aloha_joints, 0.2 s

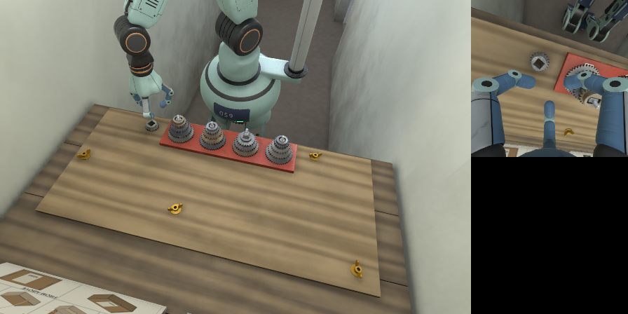R joints 40 4 132 12 36 -125, 241 -208 103, 1 1 -100, 24 97 1, 46, tips 0 -31 133, 27 16 132, -26 15 132. Torso joints 209. Base. Camera 805 176 730, -58 -11 -81, -24 97 3
[0.690, 0.064, 2.311, 0.209, 0.636, -2.181, 0.32, 0.000, -0.031, 0.133, 0.027, 0.016, 0.132, -0.026, 0.015, 0.132, 0.209, 0.000, 0.000, 0.000]

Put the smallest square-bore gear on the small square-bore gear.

[0.723, 0.187, 2.306, 0.235, 0.519, -2.146, 0.32, 0.000, -0.031, 0.133, 0.028, 0.016, 0.132, -0.026, 0.015, 0.132, 0.209, 0.000, 0.000, 0.000]
